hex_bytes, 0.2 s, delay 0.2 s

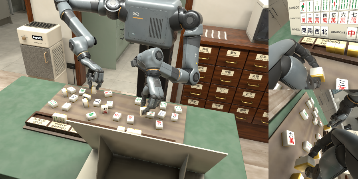R -167 594 956, -6 89 -45, 92 -13 -38, 6, tips 16 30 123, 25 61 125, 6 44 68, -13 40 60. L 74 584 781, -32 94 -12, -48 -6 88, 6, tips 16 -30 123, 25 -62 124, 6 -44 68, -13 -40 59. Base. Camera 675, 3 53 85, 100 -5 0

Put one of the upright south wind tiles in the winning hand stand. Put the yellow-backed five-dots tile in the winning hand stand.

7437DC84D8A6712952FFF8008008008008008008008007F18008008008837EC8097DD7F986BFFF80080080080080C7F68007F37EE7FF7F47F1800800800
